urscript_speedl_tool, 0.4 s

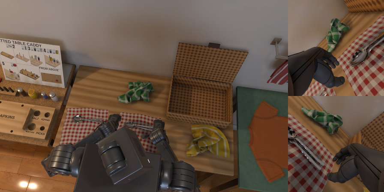R 78 1349 470, 1 100 5, 10 -5 99, 32, tips 12 17 105, 18 62 106, 4 61 105, -10 62 102, -23 64 92. L -148 1350 501, 1 100 4, -25 5 -97, 31, tips 12 -17 104, 17 -61 105, 3 -62 105, -10 -62 102, -23 -63 92. Base. Camera 1420, 1 89 45, 100 -1 0

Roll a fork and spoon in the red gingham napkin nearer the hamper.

speedl(in_tool([0.025, 0.105, 0.022, 0.07, 0.02, -0.05]), a=5) # right
rq_move(154) # right
set_thumb([0.000, 0.000, 0.000]) # right
set_index([0.000, 0.000, 0.000]) # right
set_middle([0.000, 0.000, 0.000]) # right
set_ring([0.000, 0.000, 0.000]) # right
set_little([0.000, 0.000, 0.000]) # right
speedl(in_tool([0.049, -0.116, 0.019, -0.07, 0.01, -0.03]), a=5) # left
rq_move(155) # left
set_thumb([0.000, 0.000, 0.000]) # left
set_index([0.000, 0.000, 0.000]) # left
set_middle([0.000, 0.000, 0.000]) # left
set_ring([0.000, 0.000, 0.000]) # left
set_little([0.000, 0.000, 0.000]) # left
set_base([0.000, 0.000, 0.000])
